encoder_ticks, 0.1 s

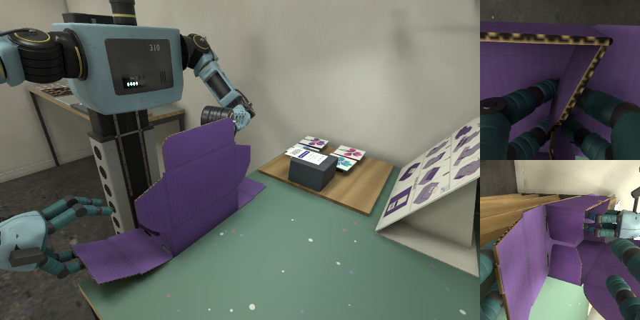R joints 64 84 -94 90 155 -72 -115, 382 -311 83, 0 88 -47, 0 47 88, 84, tips 18 -51 131, 19 50 131, -19 50 131, -19 -51 131. L joints 43 10 -61 93 45 -102 -24, 414 -18 17, 0 -7 -100, -1 100 -7, 0, tips 18 6 129, 19 -8 130, -19 -7 130, -19 7 129. Torso joints 696. Base. Camera 803 -405 416, -55 70 -45, 77 63 3
2778,3007,978,3068,3811,1231,743,84,18,-51,131,19,50,131,-19,50,131,-19,-51,131,2541,2158,1355,3110,2557,886,1771,0,18,6,129,19,-8,130,-19,-7,130,-19,7,129,696,0,0,2048

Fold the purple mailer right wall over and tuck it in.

2869,2985,945,3070,3823,1221,803,84,18,-50,131,19,50,131,-19,50,131,-19,-50,131,2537,2158,1351,3106,2554,894,1771,0,18,-4,125,19,10,121,-19,10,121,-19,-11,121,696,0,0,2048
